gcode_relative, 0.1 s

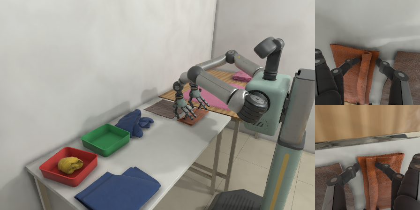R 570 -257 28, -16 0 -99, -99 3 16, 36, tips 0 -28 145, 23 102 130, 0 26 147, -23 100 131. L 576 -30 28, -17 1 -99, 98 -4 -17, 37, tips 0 28 145, 23 -103 129, 0 -26 147, -23 -102 129. Base. Camera -90 1233 764, 52 -75 -41, -82 -57 0

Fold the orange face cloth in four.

T1 G91 G1 X1.0 Y-0.1 Z0.9 A0.0 B0.0 C0.0 S36.6
T2 G91 G1 X1.1 Y0.0 Z0.0 A0.0 B0.0 C0.0 S36.6
